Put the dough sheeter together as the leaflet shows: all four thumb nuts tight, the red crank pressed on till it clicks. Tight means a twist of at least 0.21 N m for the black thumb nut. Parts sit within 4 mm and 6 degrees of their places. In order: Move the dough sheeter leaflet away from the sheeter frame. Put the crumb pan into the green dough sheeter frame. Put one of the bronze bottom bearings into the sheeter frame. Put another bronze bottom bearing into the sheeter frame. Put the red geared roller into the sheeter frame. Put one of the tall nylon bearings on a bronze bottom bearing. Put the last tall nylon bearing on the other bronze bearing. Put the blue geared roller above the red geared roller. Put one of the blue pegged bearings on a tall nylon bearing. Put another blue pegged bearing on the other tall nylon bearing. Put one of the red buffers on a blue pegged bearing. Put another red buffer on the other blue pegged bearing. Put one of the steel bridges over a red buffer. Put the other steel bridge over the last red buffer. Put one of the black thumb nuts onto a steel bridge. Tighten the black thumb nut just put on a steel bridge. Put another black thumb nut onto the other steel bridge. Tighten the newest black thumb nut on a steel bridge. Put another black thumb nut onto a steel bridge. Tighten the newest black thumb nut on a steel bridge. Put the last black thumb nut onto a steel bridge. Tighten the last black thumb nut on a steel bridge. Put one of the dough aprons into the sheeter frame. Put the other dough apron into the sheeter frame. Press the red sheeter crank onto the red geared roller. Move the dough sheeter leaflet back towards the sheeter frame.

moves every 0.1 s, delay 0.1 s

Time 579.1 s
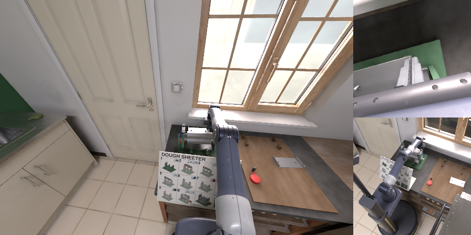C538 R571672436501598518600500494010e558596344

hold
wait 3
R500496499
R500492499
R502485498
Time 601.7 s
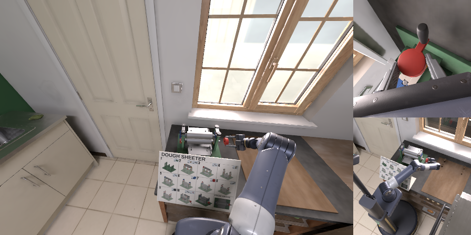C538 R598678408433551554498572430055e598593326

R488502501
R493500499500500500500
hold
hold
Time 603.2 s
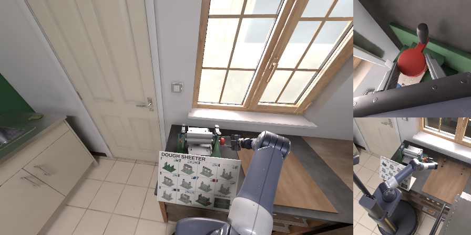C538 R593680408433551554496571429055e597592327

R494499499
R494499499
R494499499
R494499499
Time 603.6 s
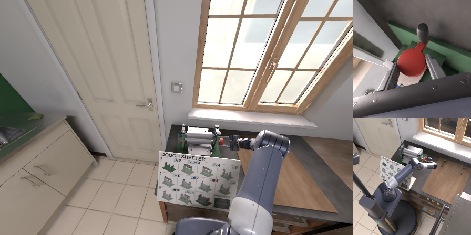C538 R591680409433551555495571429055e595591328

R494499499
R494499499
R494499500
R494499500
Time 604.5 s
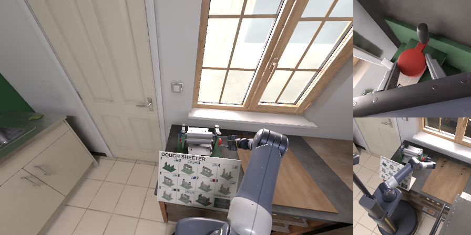C538 R588680409433551555495570429055e594590328

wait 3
R501499499
R503499499
R505499499
R506499498
R500499499
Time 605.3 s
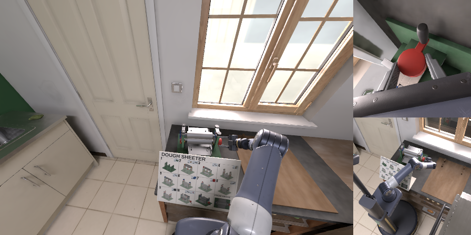C538 R589680409433550554495570429055e595590328

hold
hold
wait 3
R500499499500500500510
R500499499500500500507
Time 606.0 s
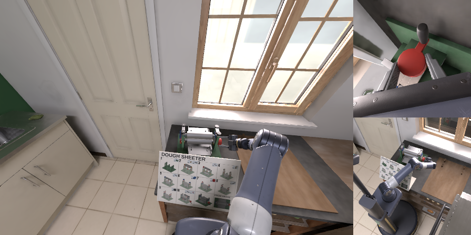C538 R589680409433550554496570429055e595590328

hold
hold
hold
hold
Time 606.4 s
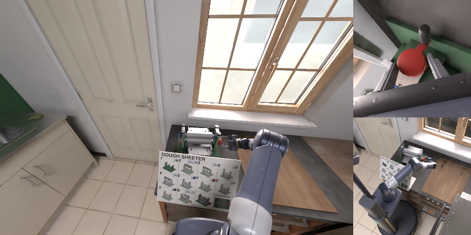C538 R589680409433550554495570429062e594590328

hold
R502498497
R505495495
R510490491
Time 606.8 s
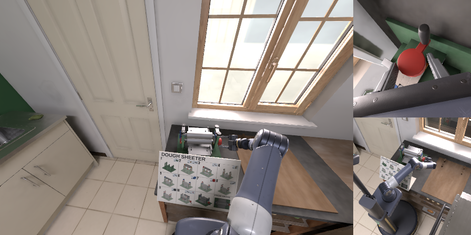C538 R590680408433550554495570429062e595589327

R514485487
R515476486
R512466488
R506456492499499500500
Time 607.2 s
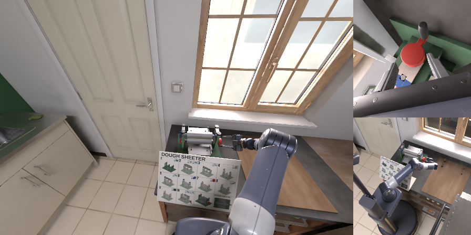C538 R595671403433550555495571429062e597582322

R498449494498499500500
R484452495494497501500
R470460493489494502500
R455472489484492502500
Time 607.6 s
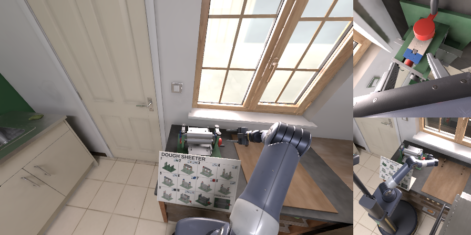C538 R592651401431553549497566425062e590569318

R444480483479491501500
R440485477475491499500
R441486472473491496500
R445486467472492493500
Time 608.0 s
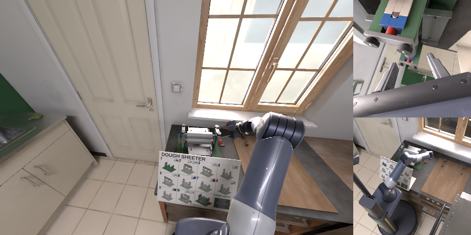C538 R568643393427565520508537408062e576559318

R448485462472494489500
R453484456472496485500
R458483452473497480500
R466482448475500475500
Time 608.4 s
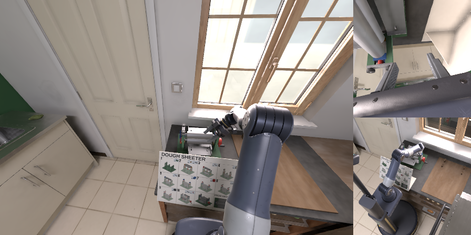C538 R547637376441579485517494402062e559548312

R472481446477503470500
R480481448481504469500
R487483453486505470500
R493487464491504475500
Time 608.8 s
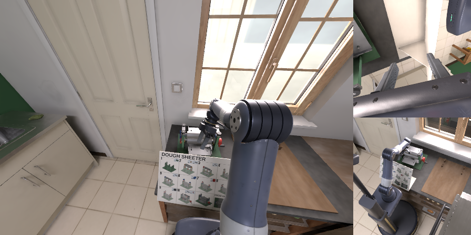C538 R536629354477589460501460409062e546539300

R497491477495503483500
R499495489497501492500
R500498496
R501500499500500500500
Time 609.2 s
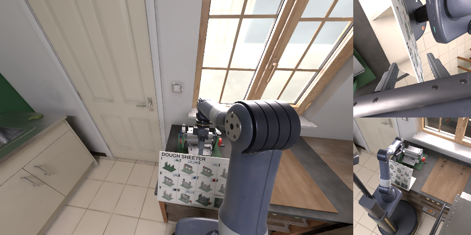C538 R534625346494589455488455412062e543537296

hold
R501500499500500500485
hold
hold
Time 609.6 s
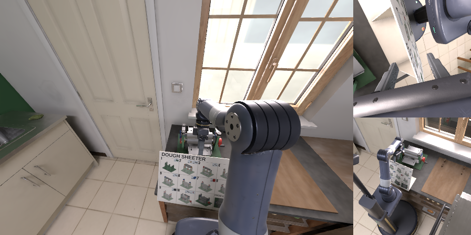C538 R534626346494589455488455412057e543537296

R500499500
hold
R500502498
R500505497
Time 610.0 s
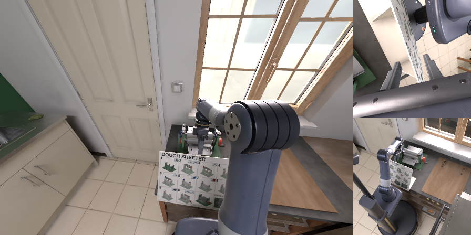C538 R534626346494589455488455412047e543537296

R500509497
R500514496
R500516494
R500516492
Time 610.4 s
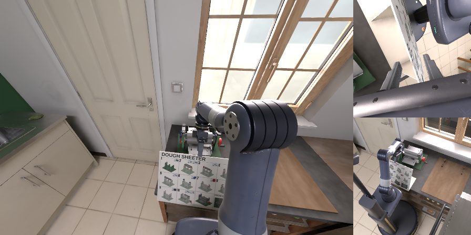C538 R534631344494589455488455412047e543538297

R500514492
R500512493
R500508495
R500505497
